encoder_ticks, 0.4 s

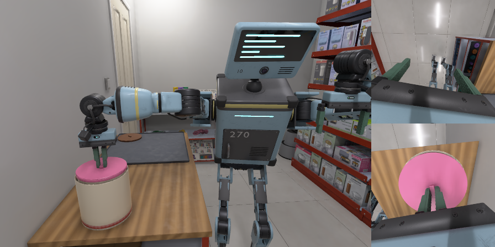R joints 133 -1 94 75 73 90 87, 501 -564 202, -1 -1 -100, 35 -94 1, 11. L joints 133 46 -69 111 113 -115 72, 415 218 323, 0 0 -100, 0 -100 0, 110. Torso joints 401. Base. Camera 1096 -181 516, -96 -14 -26, -14 99 -1
3558,2036,3119,2898,2881,3072,3032,11,3556,2568,1265,3307,3338,738,2872,110,401,0,0,2048

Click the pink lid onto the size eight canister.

3543,2034,3127,2907,2893,3058,3028,0,3556,2570,1265,3308,3338,738,2872,110,401,0,0,2048
